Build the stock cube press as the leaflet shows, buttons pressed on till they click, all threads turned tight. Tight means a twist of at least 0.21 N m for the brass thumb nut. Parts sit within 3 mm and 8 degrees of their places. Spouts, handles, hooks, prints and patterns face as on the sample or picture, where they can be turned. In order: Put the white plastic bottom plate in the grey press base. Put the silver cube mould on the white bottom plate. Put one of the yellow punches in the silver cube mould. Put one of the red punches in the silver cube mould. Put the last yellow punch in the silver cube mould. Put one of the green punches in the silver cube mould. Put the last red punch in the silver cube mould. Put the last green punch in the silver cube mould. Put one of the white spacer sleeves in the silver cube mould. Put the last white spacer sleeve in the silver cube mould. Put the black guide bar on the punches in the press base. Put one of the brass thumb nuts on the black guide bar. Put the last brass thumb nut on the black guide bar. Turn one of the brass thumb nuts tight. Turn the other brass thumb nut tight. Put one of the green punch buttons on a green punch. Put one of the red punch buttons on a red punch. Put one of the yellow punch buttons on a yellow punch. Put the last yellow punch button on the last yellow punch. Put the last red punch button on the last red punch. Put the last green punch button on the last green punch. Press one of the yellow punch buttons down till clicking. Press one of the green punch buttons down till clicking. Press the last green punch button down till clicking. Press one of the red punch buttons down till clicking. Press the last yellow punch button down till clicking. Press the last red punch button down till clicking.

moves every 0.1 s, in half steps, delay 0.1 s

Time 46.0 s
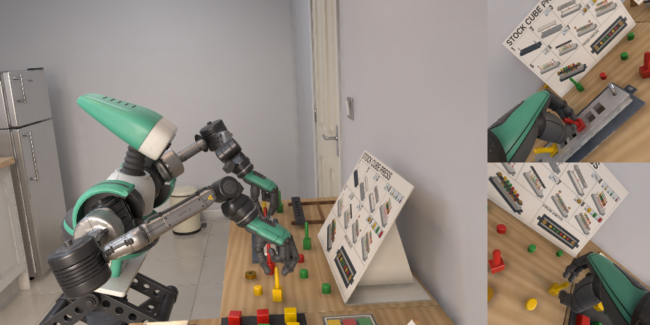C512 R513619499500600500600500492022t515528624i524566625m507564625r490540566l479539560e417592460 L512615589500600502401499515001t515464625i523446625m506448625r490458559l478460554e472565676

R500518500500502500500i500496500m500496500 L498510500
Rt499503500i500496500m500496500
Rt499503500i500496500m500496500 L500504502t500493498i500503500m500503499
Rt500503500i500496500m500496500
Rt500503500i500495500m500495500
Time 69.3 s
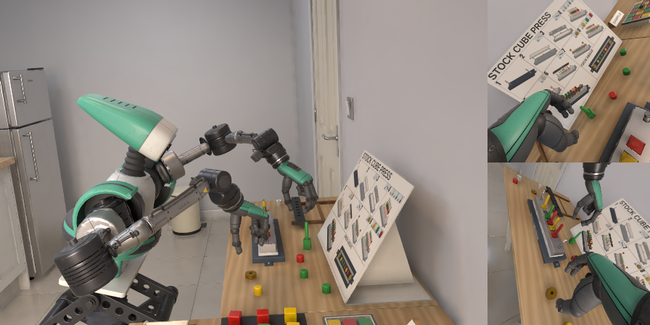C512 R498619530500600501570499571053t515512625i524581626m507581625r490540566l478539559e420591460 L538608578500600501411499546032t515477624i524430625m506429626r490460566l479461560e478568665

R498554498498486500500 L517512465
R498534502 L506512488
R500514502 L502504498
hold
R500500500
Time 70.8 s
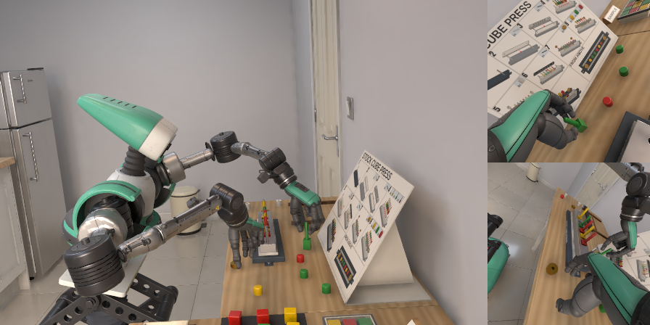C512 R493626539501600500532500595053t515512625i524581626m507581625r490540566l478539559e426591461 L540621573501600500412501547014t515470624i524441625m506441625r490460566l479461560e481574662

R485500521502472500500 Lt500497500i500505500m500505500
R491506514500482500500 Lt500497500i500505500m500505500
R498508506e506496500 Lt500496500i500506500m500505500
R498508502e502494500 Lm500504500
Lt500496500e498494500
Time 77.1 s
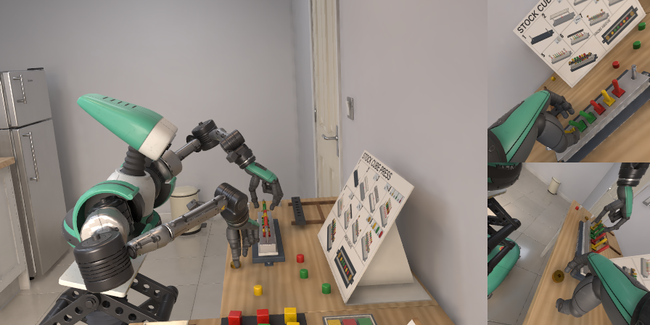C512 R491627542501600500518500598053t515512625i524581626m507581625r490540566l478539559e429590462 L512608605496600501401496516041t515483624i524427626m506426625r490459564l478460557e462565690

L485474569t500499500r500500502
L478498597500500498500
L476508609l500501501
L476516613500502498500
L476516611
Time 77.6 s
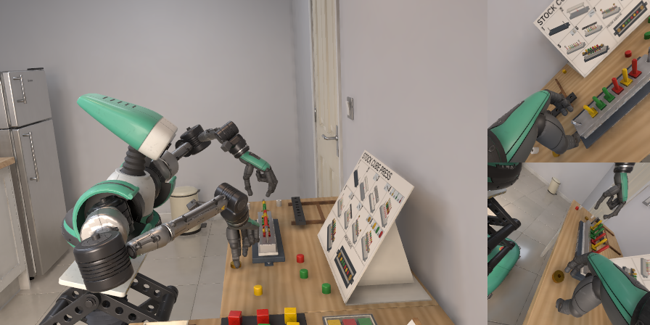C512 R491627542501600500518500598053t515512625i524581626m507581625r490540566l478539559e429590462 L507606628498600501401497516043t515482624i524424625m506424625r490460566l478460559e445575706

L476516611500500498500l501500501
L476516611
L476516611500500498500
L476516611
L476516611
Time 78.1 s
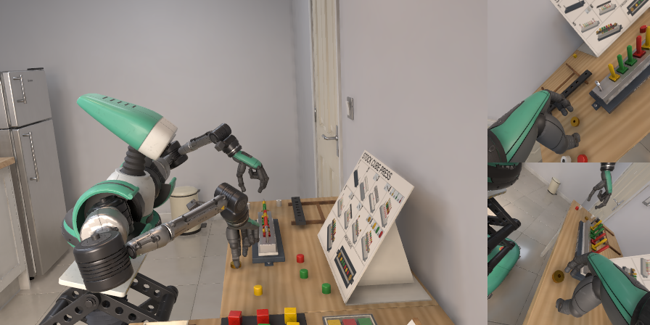C512 R491627542501600500518500598053t515512625i524581626m507581625r490540566l478539559e429590462 L501611657499600500401499517043t515482624i524424625m506424625r490459566l479461560e419591716

Re500500502 L478518609500500498500e414556501
L481532589e428554493
L487548566500502498500
L493552534
L496548512
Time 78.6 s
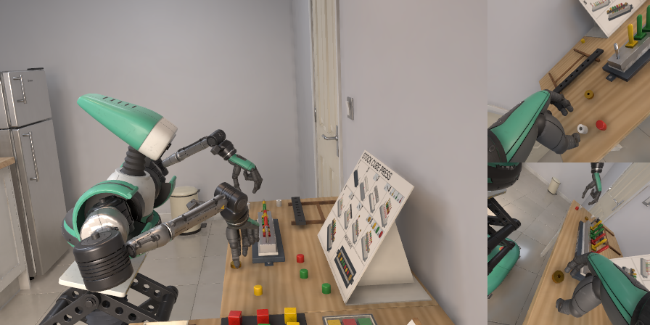C512 R491627542501600500518500598053t515512625i524581626m507581625r490540566l478539559e429590462 L496620677501600500402501518043t515482624i524424625m506424625r490459566l479460560e401602715

L500530500
L500516500
L500506500
hold
hold
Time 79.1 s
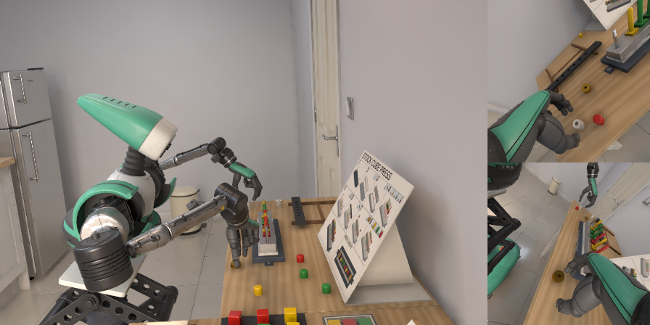C512 R491627542501600500518500598053t515512625i524581626m507581625r490540566l478539559e429590462 L496625677501600500402500518043t515482624i524424625m506424625r490459566l479460560e399603715

hold
L500512500t500496500i500505500m500505500
L500524500500498498500
L500532500t500496500i500505500m500505500
L500530498t500496500i500505500m500505500
L500522500i500505500m500505500
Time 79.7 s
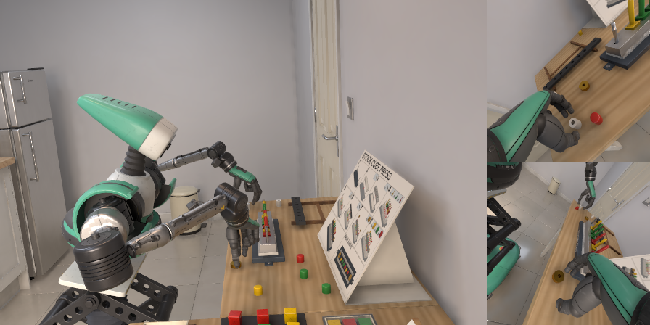C512 R491627542501600500518500598053t515512625i524581626m507581625r490540566l478539559e429590462 L496630677501600500401501517032t515477624i524430625m506430625r490459566l479460560e397603714

L500514500t500497500i500505500m500505500
Lt500497500i500505500m500505500
Lt500496500i500505500m500505500
Lt500496500i500506500m500505500
Lt500496500i500506500m500505500
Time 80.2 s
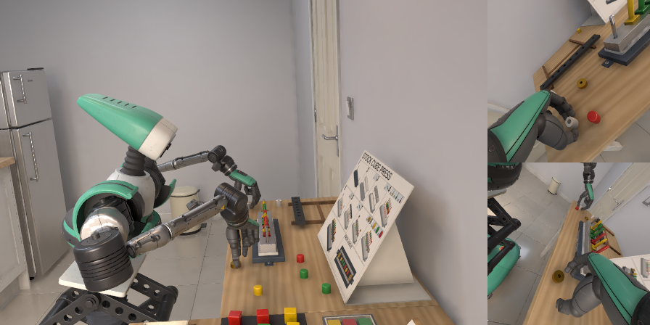C512 R491627542501600500518500598053t515512625i524581626m507581625r490540566l478539559e429590462 L497632677501600500401501517019t515472624i524438626m506438625r490459566l479460560e397603714

Lt500496500i500506500m500505500
Lt500496500i500506500m500505500
Lt500499500i500502500m500501500
Lt501494499i499503499m500501499l500500499
L500492500t501489497i498504498m500503498r500500497l500500497
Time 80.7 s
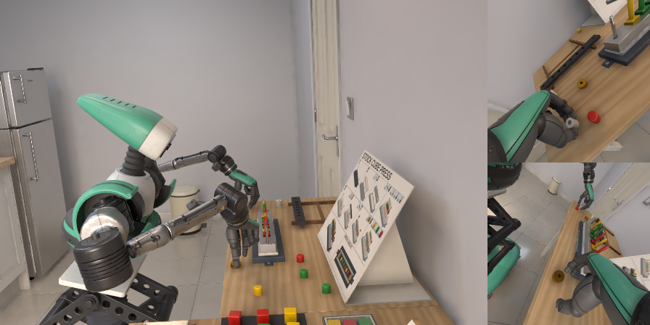C512 R491627542501600500518500598053t515512625i524581626m507581625r490540566l478539559e429590462 L497632677501600501401501517014t515471625i524443626m506442626r490459566l479460559e397603714

L500478500t501487496i498506497m500505497
L500448500500504500500r500500497l500500497e522500503
L498422498500506500500t501488497i499508498m500506498r499500497l501500498
L499412482500508500500i499508498l501499498
L495422462500508502500r500500497l500499498
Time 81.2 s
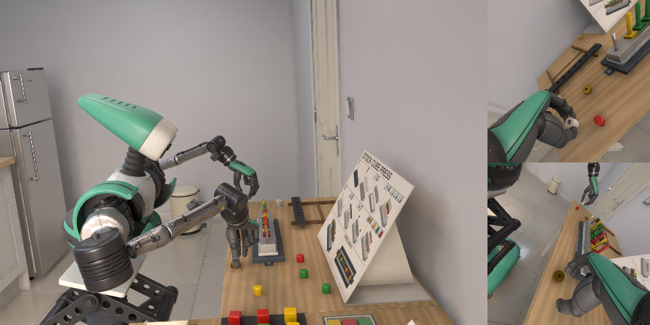C512 R491627542501600500518500598053t515512625i524581626m507581625r490540566l478539559e429590462 L496618676502600500402501520012t515470624i524443626m507442625r490460561l479460555e402602715

L493448430500508502500
L490474404500508500500r500499497l500500498
L490486388500508500500
L488488385500508500500r500499498l500499498
L488490385500508500500
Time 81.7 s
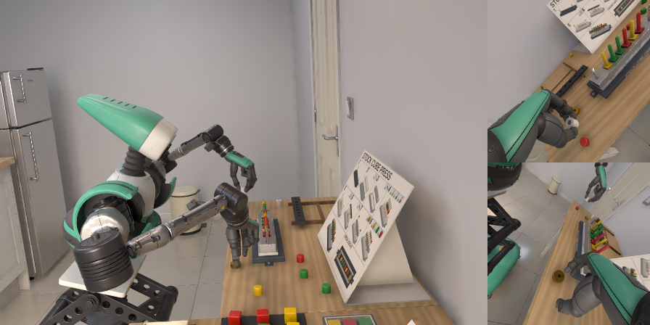C512 R491627542501600500518500598053t515512625i524581626m507581625r490540566l478539559e429590462 L494610652501600501404501527012t515470624i524443626m507442626r490459558l478459552e416593717

L488490385500508500500t502487496m499506497r500499498e581444485
L490488386498508500500e585434477
L490486388498508500500
L496490388500510500500
L506488388500510500500
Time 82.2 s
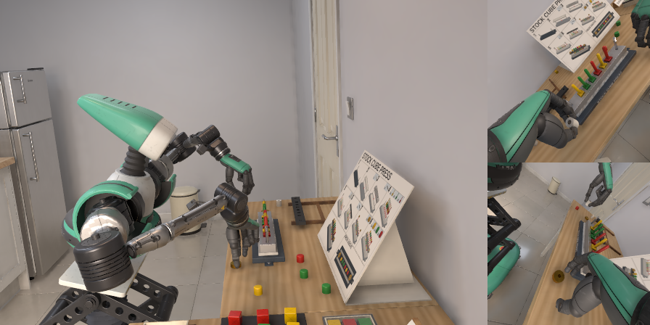C512 R491627542501600500518500598053t515512625i524581626m507581625r490540566l478539559e429590462 L492607623501600501406501534012t515470624i524443626m506443625r490458556l478458551e439576710

L520490391498508500500
L530488391498508500500e587444421
L534488391498508500500e579450415
L536488391498508500500e571458411
L536490393498508500500e564468408
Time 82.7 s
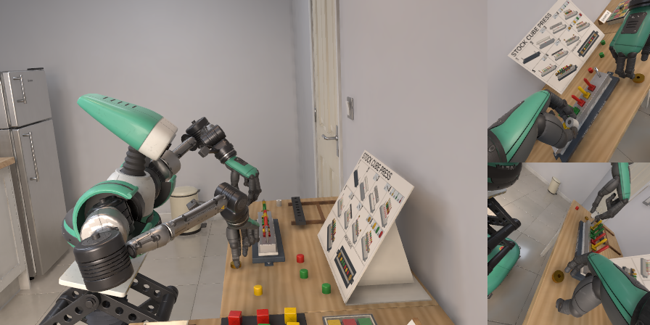C512 R491627542501600500518500598053t515512625i524581626m507581625r490540566l478539559e429590462 L499604595500600501409500541012t515470624i524443626m506443625r490458556l478458551e461562689

L538488393498508498500e558476404
L538488391500508498500e552482402
L538490393498510498500e542486404
L534496401498510498500
L529504417498508498500
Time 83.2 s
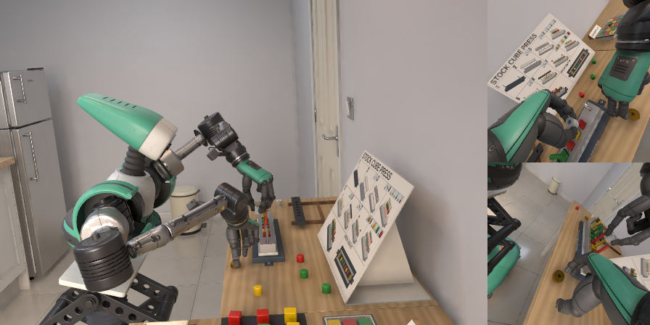C512 R491627542501600500518500598053t515512625i524581626m507581625r490540566l478539559e429590462 L508602568501600501412500548012t515470624i524443626m506443625r490458556l478458551e473558664

L520514447
L511522476
L504518496498502498500
L502510502
hold
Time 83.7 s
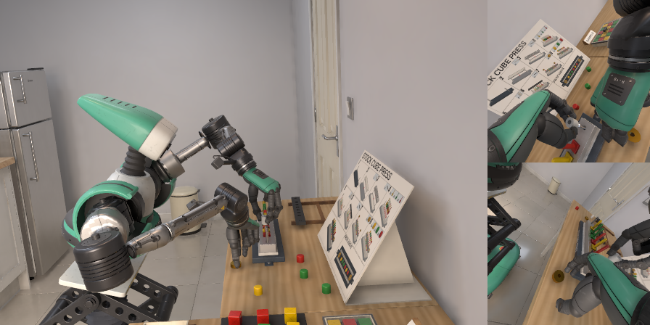C512 R491627542501600500518500598053t515512625i524581626m507581625r490540566l478539559e429590462 L511606560502600500413501550012t515470624i524443626m506443625r490458556l478458551e476560658

L500500502
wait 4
L500500500
L502502500498500502500
L502504500496500502500
L502506500
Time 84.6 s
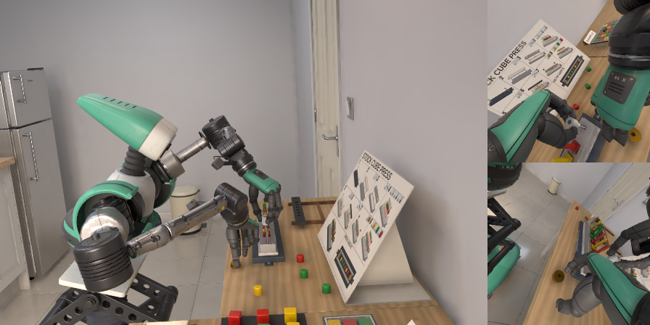C512 R491627542501600500518500598053t515512625i524581626m507581625r490540566l478539559e429590462 L511607560501600499413501550012t515470624i524443626m506443625r490458556l478458551e476560658

L500508500498500500500
L500508500
L500506500
L500504500
hold
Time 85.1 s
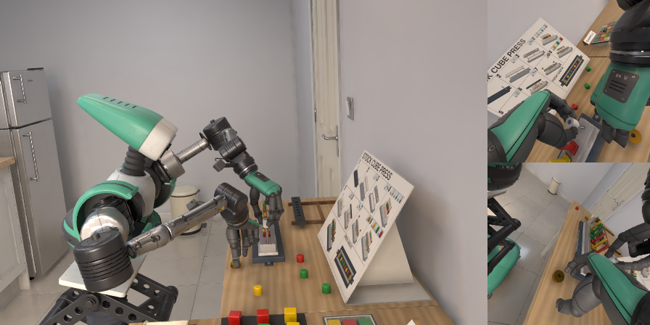C512 R491627542501600500518500598053t515512625i524581626m507581625r490540566l478539559e429590462 L512609560501600498413502550012t515470624i524443626m506443625r490458556l478458551e477561659

hold
hold
L498508500
L498518500e500500500
L500532500498500498500e502504500
L500540500
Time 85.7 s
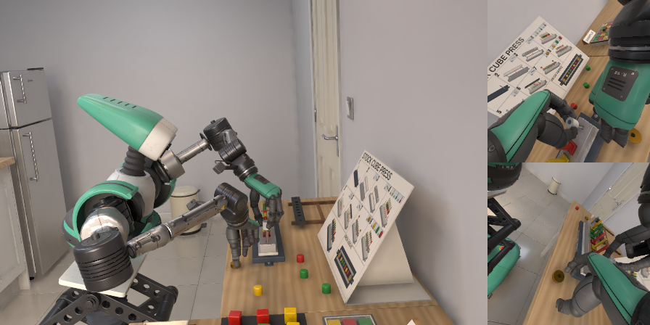C512 R491627542501600500518500598053t515512625i524581626m507581625r490540566l478539559e429590462 L512611560501600497413502550012t515470624i524443626m506443625r490458556l478458551e477562659

L500542500
L498536500
L498522500
L500512500500500498500
hold
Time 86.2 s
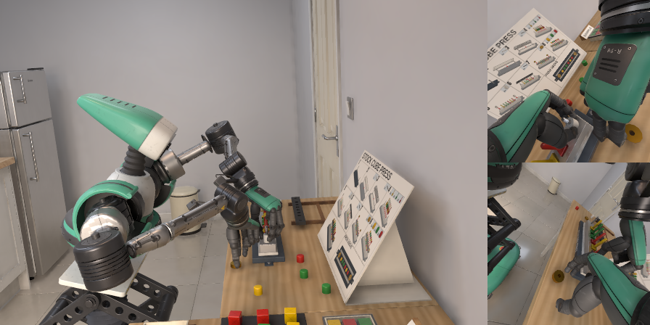C512 R491627542501600500518500598053t515512625i524581626m507581625r490540566l478539559e429590462 L512620560502600497413503550012t515470624i524443626m506443625r490458556l478458551e478565659

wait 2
L500500500t502490498i499506498m500504499r500499500
Lt501497499i500502499m500501499
L498498500t500501500i500499500m500499500r500501500
R500498502500498500500 L498496500t500501500i500498500m500499500r500501500
R496496506500494500500 L500484500500498500500t500501500i499498500m500498500
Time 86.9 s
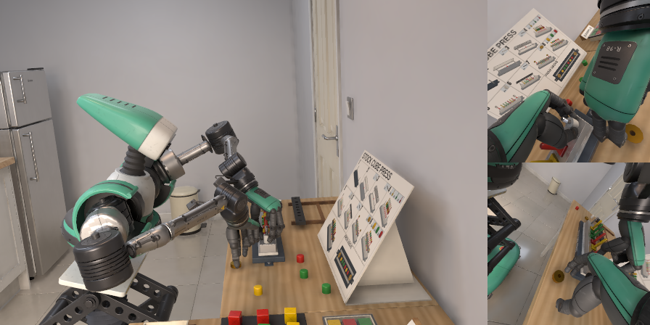C512 R491627542501600500518500598053t515512625i524581626m507581625r490540566l478539559e429590462 L512620560502600497413504550015t515472624i525442626m506442625r490458556l478458551e478565659

R492494512500488500500 L500468500500496500500t500502500i500498500m500498500
R487492522500480500500 L500440500500490500500t500505500i500494500m500493500r500500501l500501501e486468491
R485490525500476500500 L500414500500482500500t500510500i500486500m500488500r500502503l500502504
R489496520500480502500 L500398502500474500500t500511500i499485499m500486500r500501506l500501503
R494504512 L502402510500470500500t500507500m500490500r500501504l501502503
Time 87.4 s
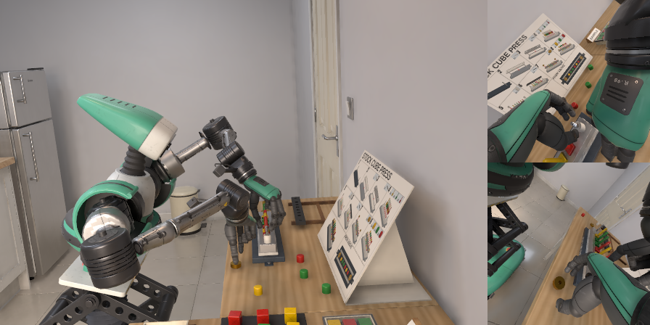C512 R489625546501600500504500600053t515512625i524581626m507581625r490540566l478539559e434588463 L512606560503600497409504542033t515479624i524431626m506432625r491460558l478460554e475557657

R498508506500496500500 L505432536502470500500t500501500r500500503l501502503
R498506502 L507468566502470500500r500500502e477478533
R500504500 L510500592502470502500e478492559
L514516607500470502500r500500502l500500501e477504571
L514524611502470500500e477512575
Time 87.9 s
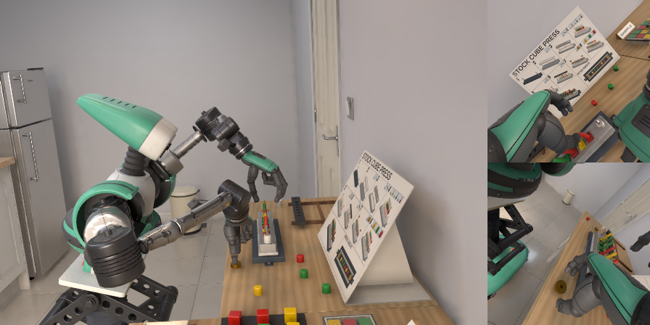C512 R488627547500600500501500600053t515512625i524581626m507581625r490540566l478539559e435589463 L513595575503600498401503516043t515482624i523424625m506424625r491460563l479462557e469553666

L514524611502470500500r499500502l500499501e475516573
L514522609502470500500e473516569
L514522611502470502500r500500502l500499501e469518567
L512522611502470502500r500500501e468522565
L514524611502470502500e468526561
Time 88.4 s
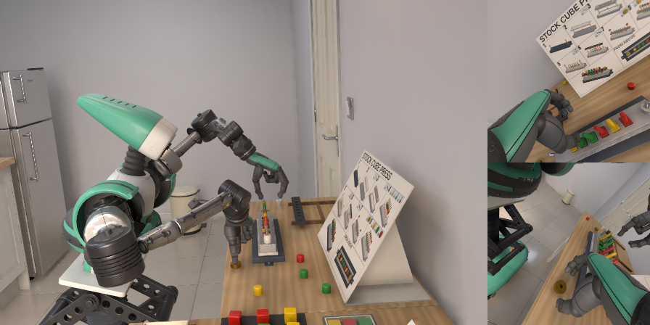C512 R488627547500600500501500600053t515512625i524581626m507581625r490540566l478539559e435589463 L517602603502600499401502490043t515482624i523424625m506424625r490460566l478461559e462558684

L514522609502470500500e466528559
L514524609502470500500e464528555
L512524609502470500500e464530549
L514522609500470500500e462532547
L514522609500470502500e462532543
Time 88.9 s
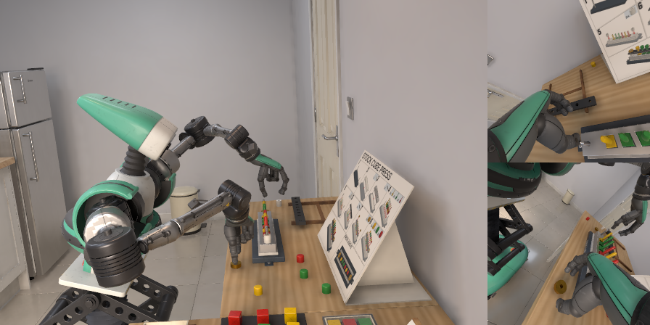C512 R488627547500600500501500600053t515512625i524581626m507581625r490540566l478539559e435589463 L520608631502600500407502464043t515482624i523424625m506424625r490460566l478461559e453566698

L514522611502470502500e462534541
L514522611502470500500e465534535
L514524609502470500500e465530531
L514524609500470500500
L514522607500470500500
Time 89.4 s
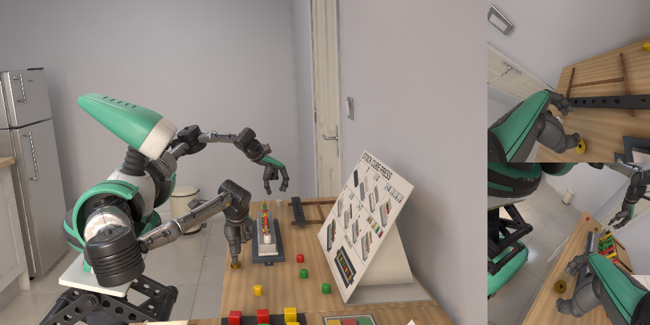C512 R488627547500600500501500600053t515512625i524581626m507581625r490540566l478539559e435589463 L524614659501600500420501441043t515482624i523424625m506424625r490460566l478461559e443574707

L512528601502470500500
L511532586502472500500
L506536556500478500500
L503532526500488500500
L502524508502494500500
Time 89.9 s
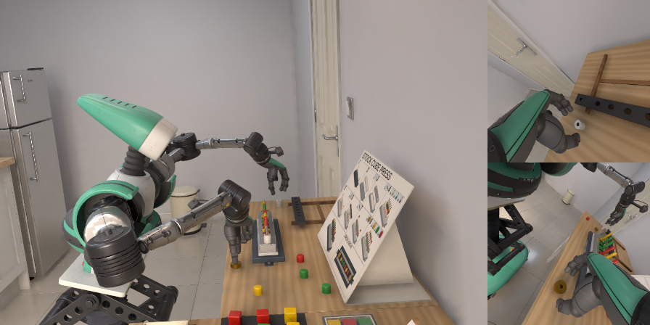C512 R488627547500600500501500600053t515512625i524581626m507581625r490540566l478539559e435589463 L526622680501600500435500424043t515482624i523424625m506424625r490460566l478461559e439580710

L500512502
hold
hold
L500500498
hold
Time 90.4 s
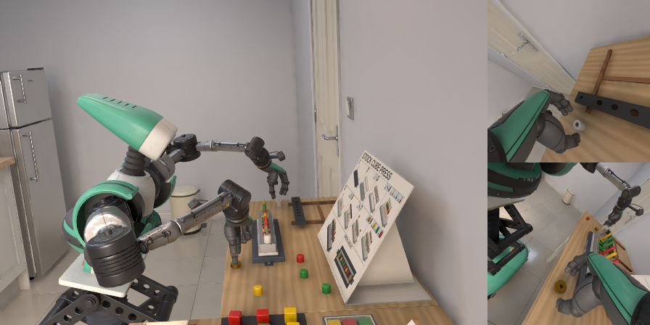C512 R488627547500600500501500600053t515512625i524581626m507581625r490540566l478539559e435589463 L526624681501600501436501423043t515482624i523424625m506424625r490460566l478461559e440581710

L500502498t500497500i500502500m500503500
L498512498498502500500t500495500i500504500m500505500e496494500
L498524498t500495500i500504500m500505500e496500502
L498530498t500495500i500504500m500505500
L500532500t500496500i500504500m500505500
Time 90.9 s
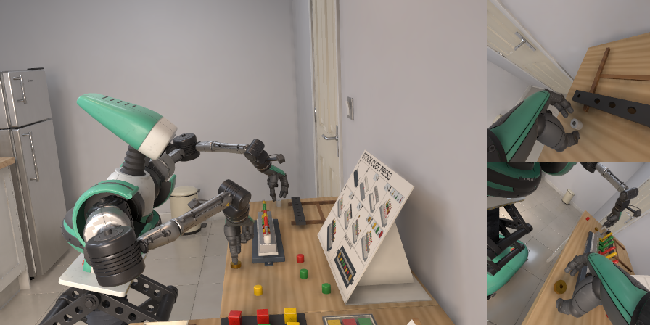C512 R488627547500600500501500600053t515512625i524581626m507581625r490540566l478539559e435589463 L526629680501600500435500424032t515477624i523429625m506430625r490460566l478461559e439581710

L500520500t500496500i500504500m500505500
L500512500t500496500i500504500m500505500
R498498500 Lt500496500i500504500m500505500
Lt500495500i500504500m500505500
L500500500t500495500i500504500m500505500
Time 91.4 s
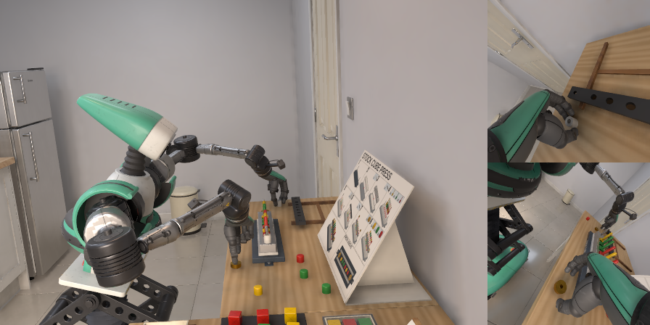C512 R488627547500600500501500600053t515512625i524581626m507581625r490540566l478539559e435589463 L526632680501600500435500424019t515471625i523435625m506438625r490460566l478461559e439582711

Lt500496500i500504500m500505500
Lt500500499i500504501m500501500
Li500504500
Lt500496499i500500499m500502499
L498498500t501490498i500501498m500505498r500500498l501500499
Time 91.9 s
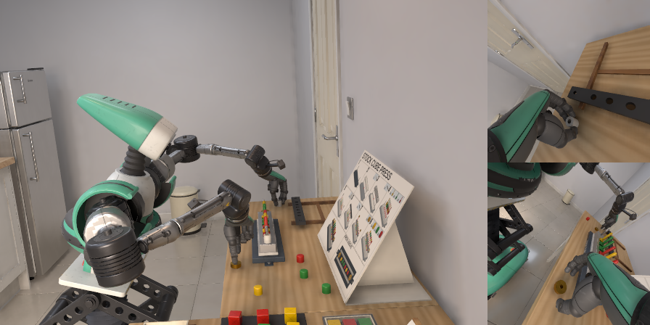C512 R488627547500600500501500600053t515512625i524581626m507581625r490540566l478539559e435589463 L526632680501600500435500424014t515469624i524439625m506441626r490460566l478461559e439582711

L498490500t501491498i500500499r500500497l501500497
L498480498500504500500i499503499r500500497
L497462484500514500500t500493498i499504499m500505498r500500497l501500497
L491448466500526500500r500500497
L482448437500534500500r500500497l500499498
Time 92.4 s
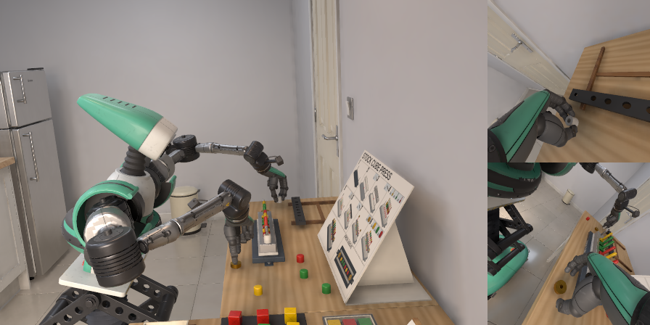C512 R488627547500600500501500600053t515512625i524581626m507581625r490540566l478539559e435589463 L525625677501600500429500430012t516467624i523438625m507441625r490460562l479461555e438581711

L475456417500538500500t500492498r500500497l500500498
L472464405500542500500l500499498e508478490
L472466403500542500500t500491498m499505498r500499497l500499498e510472488
L474464403500540500500t500490497i499505499m499506497
L472464403500540502500l500499499
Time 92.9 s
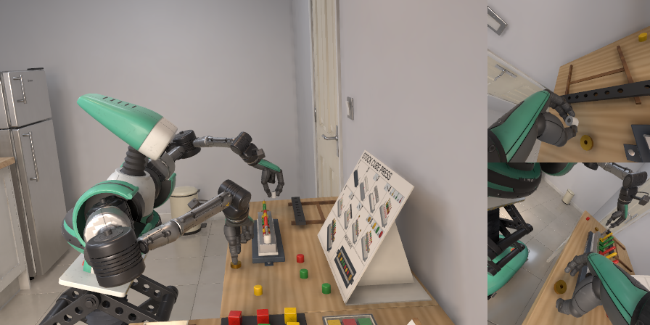C512 R488627547500600500501500600053t515512625i524581626m507581625r490540566l478539559e435589463 L519615654501600501409501459012t516466624i523438625m506442625r490459558l479459552e440575709

L474464403500542502500t500490497r500499499l500499499
L474464403498542500500m500506498
L474466405498540500500e523466475
L475468413498536500500r499499499
L480480437500526500500
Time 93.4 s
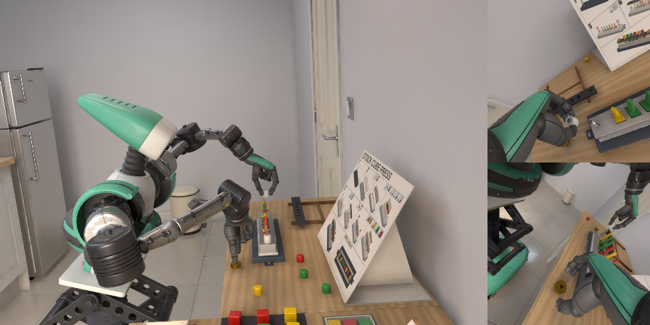C512 R488627547500600500501500600053t515512625i524581626m507581625r490540566l478539559e435589463 L512607629501600501400501493011t515466624i523438625m506442625r490458557l478458551e447568703

L489494464498516500500
L497504484
hold
L500502500
hold
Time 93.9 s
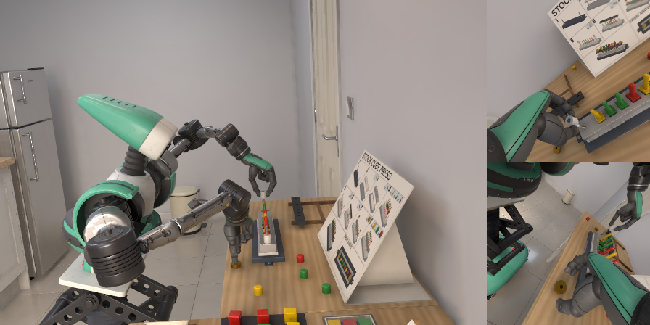C512 R488627547500600500501500600053t515512625i524581626m507581625r490540566l478539559e435589463 L511606624501600500400501500011t515466624i523438625m506442625r490458556l478458551e448567701

hold
L498502502502500500500
L498504502504500498500
L498506502506500496500
L498508502
L498508500504500498500
L500510500
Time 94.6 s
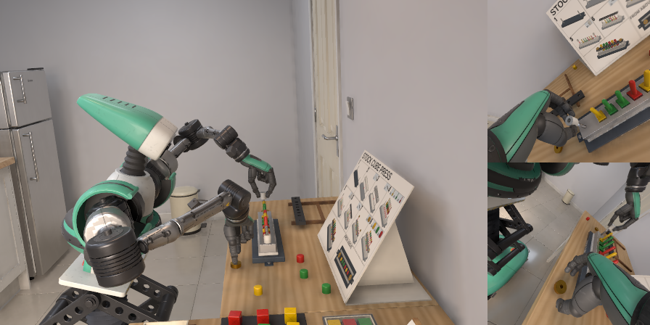C512 R488627547500600500501500600053t515512625i524581626m507581625r490540566l478539559e435589463 L511608625503600503400503500011t515466624i523438625m506442625r490458556l478458551e449567701

L500508500
L500506500
hold
hold
hold
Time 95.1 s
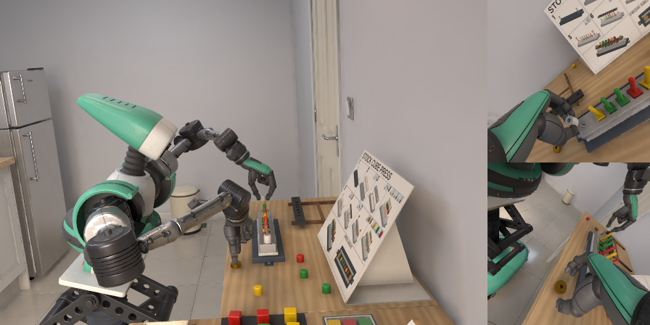C512 R488627547500600500501500600053t515512625i524581626m507581625r490540566l478539559e435589463 L511610625503600504400503500011t515466624i523438625m506442625r490458556l478458551e449567701

L498506500
L498516500
L500530500
L500540500
L500542500e502506502
L498534500
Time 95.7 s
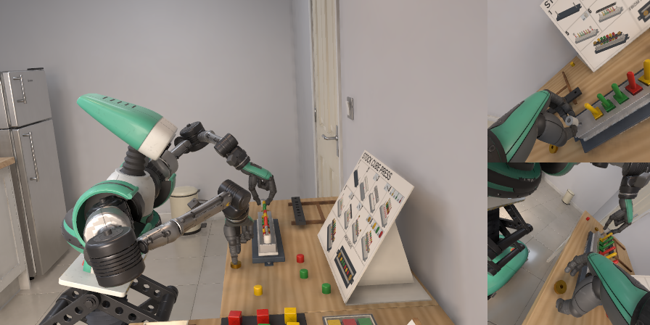C512 R488627547500600500501500600053t515512625i524581626m507581625r490540566l478539559e435589463 L511616625503600504400503500011t515466624i523438625m506442625r490458556l478458551e450569702

L498520500500500498500
L500512500
Lt499491497m500506497r500499499
hold
hold
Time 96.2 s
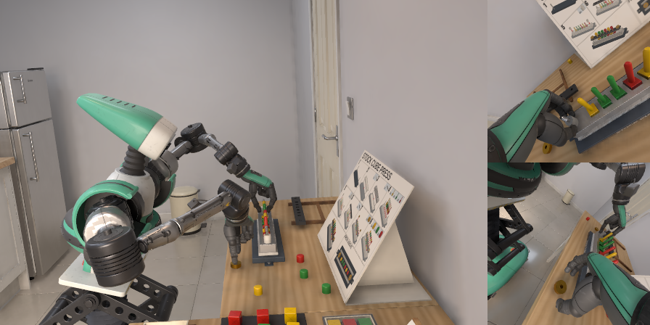C512 R488627547500600500501500600053t515512625i524581626m507581625r490540566l478539559e435589463 L511620625504600504400504500011t515467624i523439625m506442625r490457556l478458551e450570702

Lt500495499i500503499m500503499
L498498500t500499500i500499500m500500501r500501500
Lt500501500m500499500
L500496502t500501500i500498500m500498500
L502490504t500502500i500498500m500498499
L504484512t500503500i500497500m500497500
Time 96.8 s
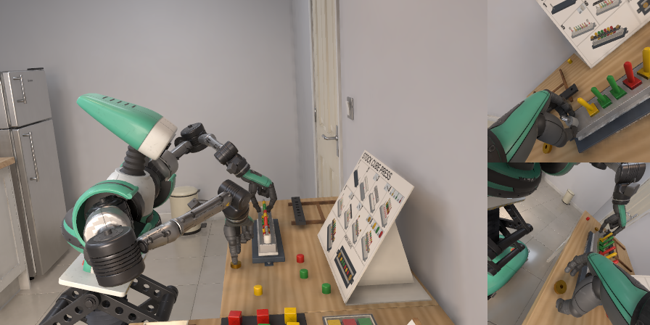C512 R488627547500600500501500600053t515512625i524581626m507581625r490540566l478539559e435589463 L511620625504600504400504500015t515469624i524437625m506440626r490458556l478458551e450570702

L507488536498500500500t500508500i500492500m500489500r500501502l500501503
L516498563498502502500t500512500i500488500m500485500r500501506
L535508575498502502500i500491500r500501505l501502506
L557512574498502502500t500506500
L580512563498502502500r500500502l500500503
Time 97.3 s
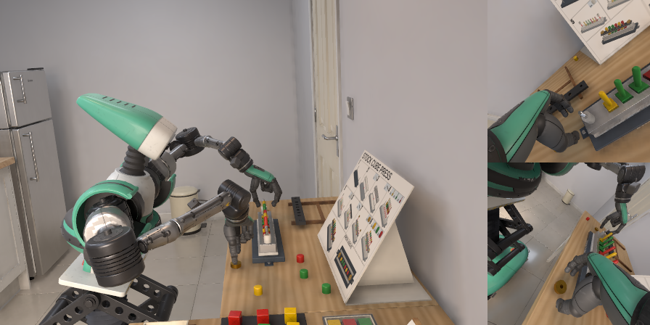C512 R488627547500600500501500600053t515512625i524581626m507581625r490540566l478539559e434589463 L516619638503600503400503501041t515480624i524425625m506425625r490459561l478460556e442577708

L592512554498502502500r500500502l500500502e514504495
L594510546498502500500r500500502e527494485
L588510543498502500500r500500502e527494485
L565510530498502500500r500500502l501500501
L539512518r500500502
